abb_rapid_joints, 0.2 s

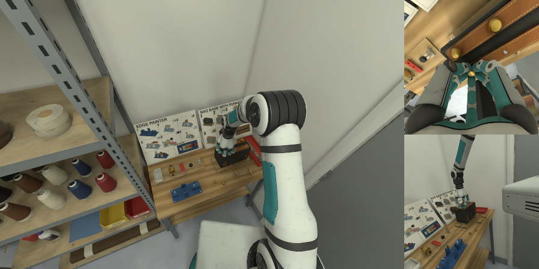R joints -13 42 99 0 39 163, 595 126 167, 0 0 -100, -86 -51 0, 16, tips 0 -15 146, 15 -4 146, 9 13 146, -10 13 146, -15 -4 146. Torso joints 829. Base. Camera 21 197 953, 66 8 -75, 12 -99 0
MoveAbsJ [-13.1,42.1,99.3,0.1,38.7,162.7], vmax, fine, tool0;
g_MoveTo 15.8;
Set_thumb [0.0,-15.3,145.8];
Set_index [14.7,-4.3,145.8];
Set_middle [9.3,13.0,146.1];
Set_ring [-9.7,13.3,146.2];
Set_little [-15.1,-4.4,146.1];
Set_torso [828.6];
Set_base [0.0,0.0,0.0];

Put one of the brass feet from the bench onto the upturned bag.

MoveAbsJ [-13.2,41.9,99.6,-0.1,38.1,147.9], vmax, fine, tool0;
g_MoveTo 17.8;
Set_thumb [0.0,-15.9,145.5];
Set_index [15.7,-5.4,145.8];
Set_middle [10.3,14.0,146.1];
Set_ring [-10.7,14.3,146.2];
Set_little [-16.1,-4.4,146.1];
